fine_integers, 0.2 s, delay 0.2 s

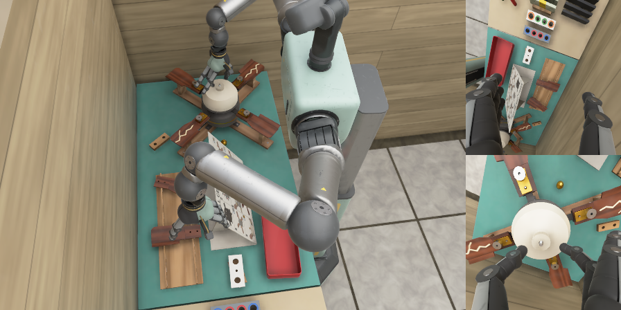R 343 -408 258, 2 1 -100, 81 59 2, 53, tips 0 -36 145, 23 100 131, 0 35 147, -23 103 129. L 407 380 499, 0 0 -100, 94 35 0, 126, tips 0 76 145, 23 -74 147, 0 -74 147, -23 -74 147. Base. Camera 324 859 1565, -2 -56 -83, -100 3 0
34325,-40773,25761,14233,27872,321,5307,0,-3608,14512,2303,10038,13120,0,3469,14653,-2303,10251,12932,40715,38030,49940,-17943,-25764,1,12610,0,7573,14486,2303,-7404,14656,0,-7404,14656,-2303,-7404,14655,0,0,0

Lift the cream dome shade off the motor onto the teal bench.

34363,-41269,25344,14214,27857,267,5362,0,-3617,14514,2303,10327,12836,0,3480,14630,-2303,10206,12966,40714,38050,49932,-17943,-25767,2,12610,0,7574,14486,2303,-7404,14656,0,-7404,14655,-2303,-7404,14655,25,8,-1
